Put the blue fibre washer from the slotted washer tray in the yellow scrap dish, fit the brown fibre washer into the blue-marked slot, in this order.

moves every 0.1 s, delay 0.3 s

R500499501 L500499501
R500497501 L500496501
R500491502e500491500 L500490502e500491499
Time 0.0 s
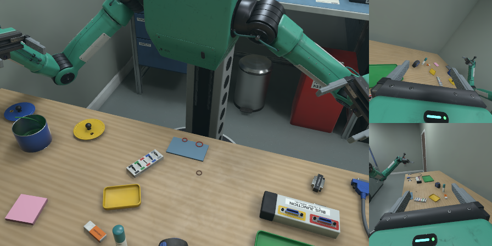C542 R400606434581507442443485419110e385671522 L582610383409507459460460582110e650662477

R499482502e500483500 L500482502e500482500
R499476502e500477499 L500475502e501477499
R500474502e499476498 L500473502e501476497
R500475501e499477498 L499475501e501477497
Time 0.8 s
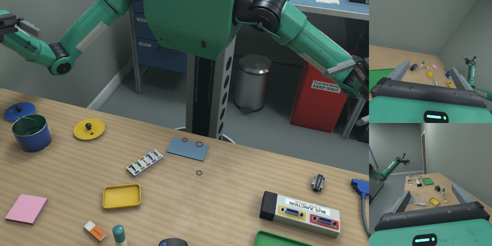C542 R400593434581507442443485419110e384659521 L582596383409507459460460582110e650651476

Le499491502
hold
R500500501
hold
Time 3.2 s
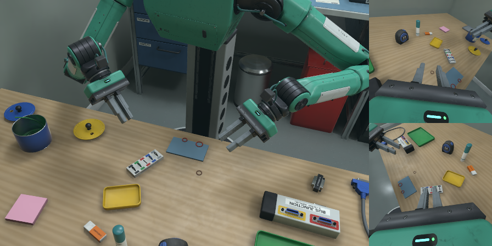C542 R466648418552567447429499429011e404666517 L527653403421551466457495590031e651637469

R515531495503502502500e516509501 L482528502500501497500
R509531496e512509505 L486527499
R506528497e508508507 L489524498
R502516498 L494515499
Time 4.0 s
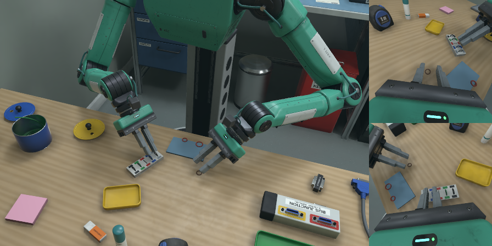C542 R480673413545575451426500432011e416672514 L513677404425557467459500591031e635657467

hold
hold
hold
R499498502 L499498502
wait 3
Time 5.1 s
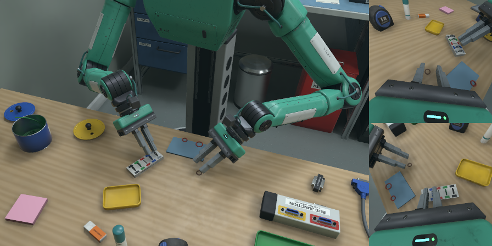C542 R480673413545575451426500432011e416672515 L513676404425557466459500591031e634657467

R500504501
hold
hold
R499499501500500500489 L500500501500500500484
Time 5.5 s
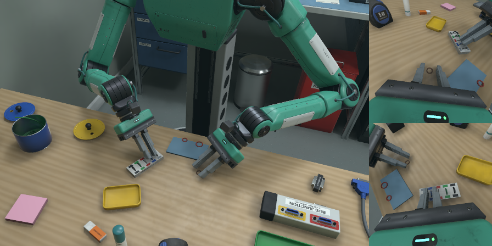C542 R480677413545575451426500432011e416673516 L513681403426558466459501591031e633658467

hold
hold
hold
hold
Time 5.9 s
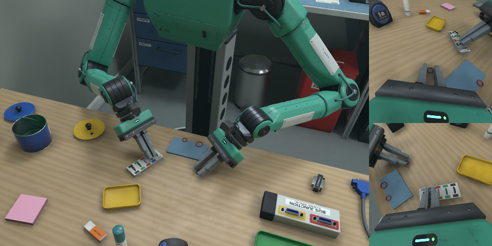C542 R480677413545575451426500432001e417673516 L513681403426557466459501591017e633658467

L500499501500500500497
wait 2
R500494502 L499494501
R500488501 L499488502
R497480496500501499500 L498480502
R494475490501502498500 L496474502501500501500
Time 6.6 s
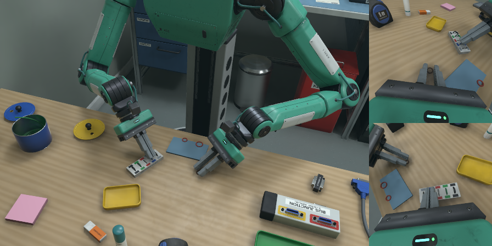C542 R480677413545575451426500432001e416673516 L513681403425557466459500591017e634658467

R488480477503505496500 L487474502503499503500
R482487465505508493500e507490476 L477477503505498505500
R477493459506510491500e510489475 L470481505507498507500
R477497458506510491500e509488475 L467482506508498509500
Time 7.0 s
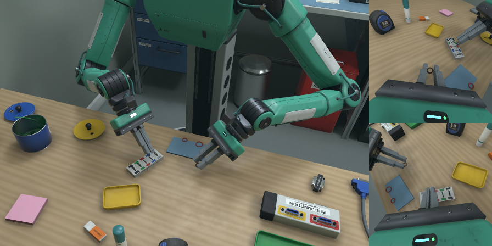C542 R478668409546574451425503434001e416670512 L512672403425557467459499591017e633657465

R478500459506510491500e508487475 L467484506508498509500
R479503461506510492500e508486476 L466484506508498509500
R483512470504507495500e507490484 L466484506508497509500
R488520480501504497500 L466483506507497509500
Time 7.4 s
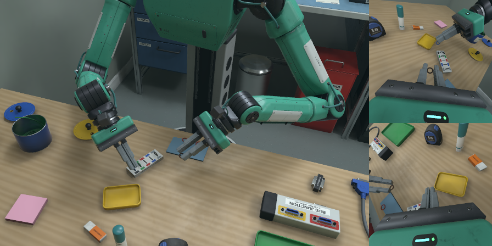C542 R469667391548573452418519446001e419665501 L499664405420552470457484589017e622665461

R493521490 L466483507507498509500
R497517497 L468485507507498508500
R499510500 L481490504505498505500
L494496502
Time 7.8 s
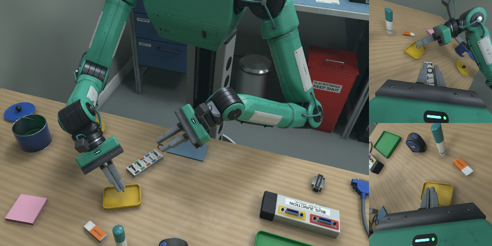C542 R462673379550572451415528455001e422661494 L484657407415544473456468584017e606674460

hold
hold
hold
hold
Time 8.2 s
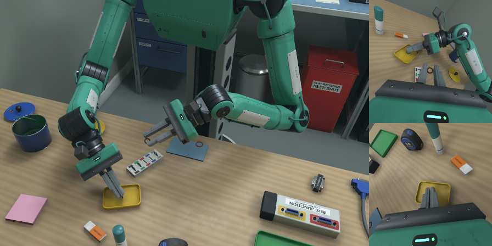C542 R462677378550571451415527455001e422662495 L477654408413541473457460581017e596678460

L500500501
L500500501
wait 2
R500499501500500500511
hold
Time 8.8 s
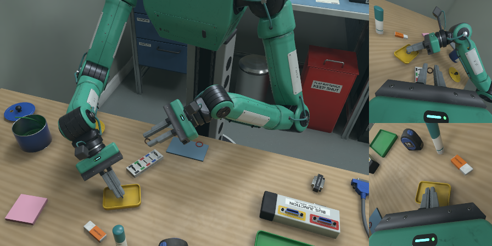C542 R462677378549572451415527455001e422662495 L477655408413541474457460581017e596678461

hold
hold
R500491502501500500512
R500478503502501499500
R501474505504502495500
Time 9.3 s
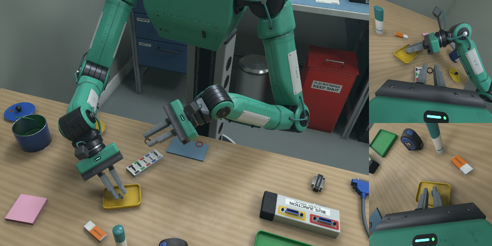C542 R462677378549572451415527455012e422662495 L477655408413541474457460581017e596678461

R502480509508503491500
R502487511511503489500e505499495
R503489512512504488500
R503491512513504487500
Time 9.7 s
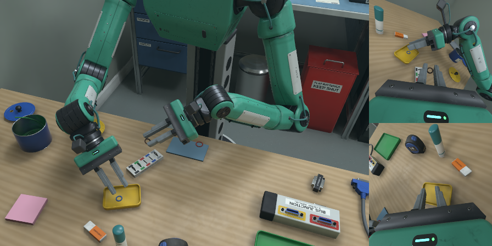C542 R462670379551572452415532457024e421660493 L477655408413541474457460581017e596678461

R502492512513504487500
R503492512512504488500
R503492513512504488500
R503492513512504488500
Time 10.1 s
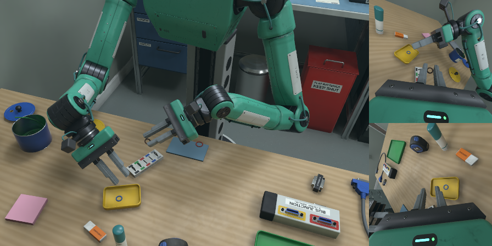C542 R463665384561569462421553470024e423660492 L477655408413541474457460581017e596678460

R503491513512504487500
R504491512512504487500e509504501
R503491512513504488500
R504492513513504488500
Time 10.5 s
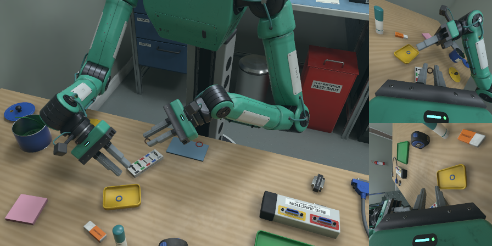C542 R465662389571563470431571486024e424661493 L477655408413541474457460581017e596678460

R503493513512504488500
R503492513512504487500
R505492513512504487500
R508493515511503489500
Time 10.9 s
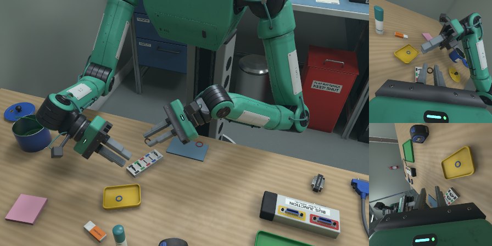C542 R466659394581554476446584505024e427663494 L477655408413541474457460581017e596678461

R513495516508502492500e514511509
R513498513505502495500
R507499507
hold
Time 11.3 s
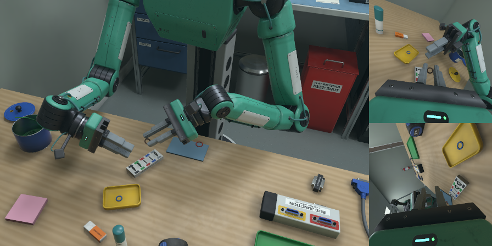C542 R469656399588542479463590523024e430667497 L477655408413541474457460581017e596678461

hold
hold
hold
R503501504501500500484
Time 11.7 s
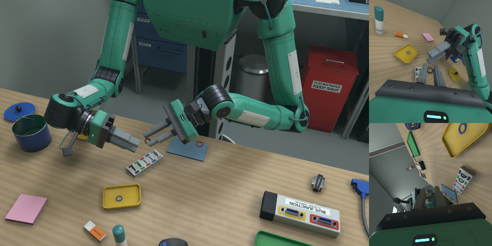C542 R472655402590539479467590528024e434670499 L477655408413541473457460581017e596678460

R506502507
R508502507
R508500507
R507500505
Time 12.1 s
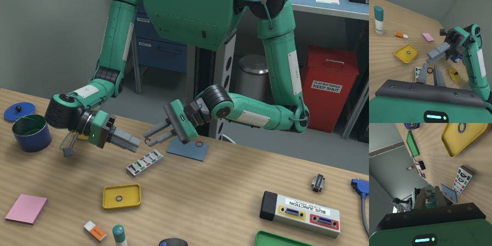C542 R472656403590539480467590528024e434670499 L477655408413541474457460581017e596678460

R505500504
R503499503
R502499503
hold
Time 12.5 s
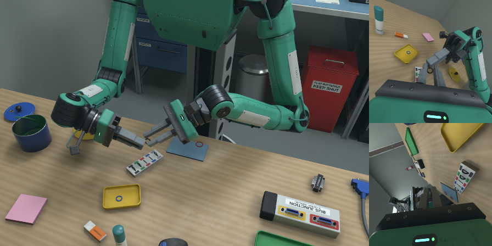C542 R476657405590539480467590529007e435672502 L477655408413541474457460581017e596678460

hold
R500499501500500500493
hold
hold
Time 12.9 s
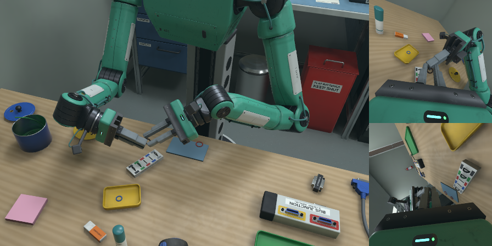C542 R477657405590539480467590529007e436672502 L477655408413541473457460581017e596678460

hold
hold
hold
L499499501500500500514
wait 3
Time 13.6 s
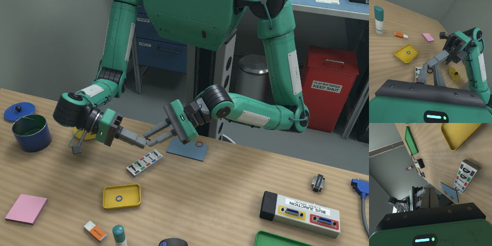C542 R477657405590539480467590529001e436672502 L477655408413541473457460581017e596678460

R497499500499499501500 L506500505499501500500
R493499498496498504500 L517500510498503499500
R493499498492496507500 L524499511495505497500
R497501501489494509500 L523495508491509496500
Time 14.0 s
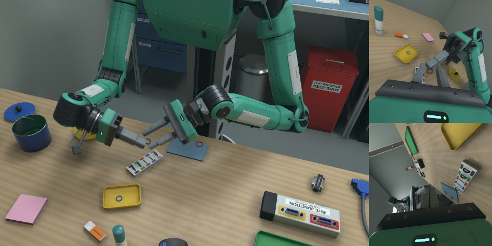C542 R477657405590539480467590529001e436672502 L477655408413541473457460581031e596678460

R501502504488494511500 L521493504489512495500
R501502504488494511500e495498500 L521493503488513494500
R502502504487493511500 L521493503488513494500
R502502505487493511500 L520492503489513494500
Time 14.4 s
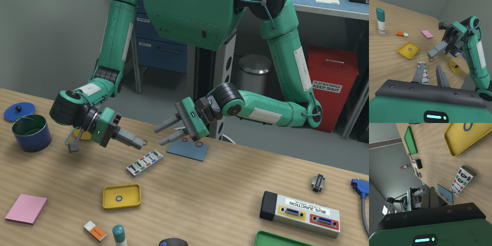C542 R475657405587545481458589517001e432670500 L486654411412542477462468587031e608673460

R502502505487494511500 L520492503489513495500
R501502505487494511500 L520492504488513495500e528468487
R502502505488493511500 L516495504491510495500
R502502505488493511500 L507497502
